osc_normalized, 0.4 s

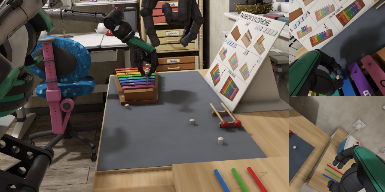R 505 -261 299, 0 0 -100, 100 0 0, 36, tips 15 21 124, 24 73 125, 6 72 125, -10 40 66, -21 39 60. L 484 395 80, 0 0 -100, -100 0 0, 6, tips 15 -36 124, 24 -57 125, 6 -58 125, -10 -43 56, -22 -42 51. Camera 434 -939 403, 3 96 -29, 100 -4 -5

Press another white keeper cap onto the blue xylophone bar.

[0.000, 0.000, 0.000, 0.000, 0.000, 0.000, 0.25, 0.000, 0.000, 0.000, 0.000, 0.000, 0.000, 0.000, 0.000, 0.000, 0.000, 0.000, 0.000, 0.000, 0.000, 0.000, 0.000, 0.000, -0.040, 0.000, 0.000, 0.000, 1.00, 0.003, -0.009, 0.000, -0.002, 0.008, 0.000, 0.000, 0.000, 0.000, 0.000, 0.000, 0.000, 0.000, 0.000, 0.000]
